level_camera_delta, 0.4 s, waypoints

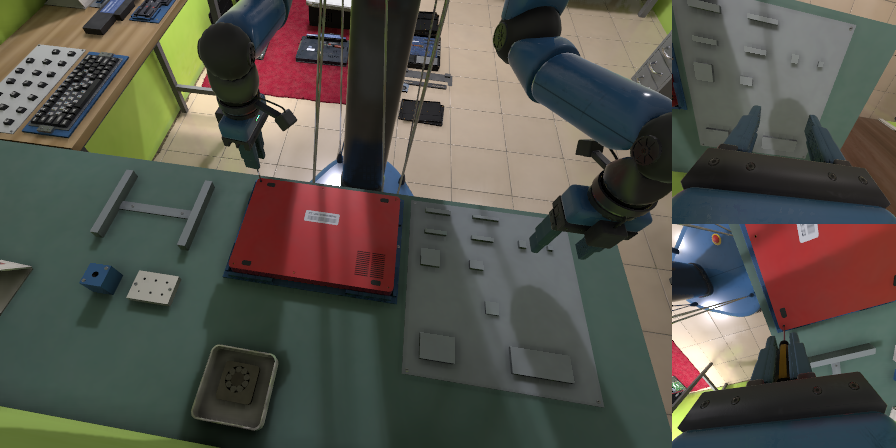R -152 534 473, 0 100 0, -25 0 -97, 18. L 368 497 262, 0 100 0, 99 -1 -16, 63. Base. Camera 633, 1 86 52, 100 -2 0

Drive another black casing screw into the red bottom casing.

R500502500500604500483 L499500500 B500500500
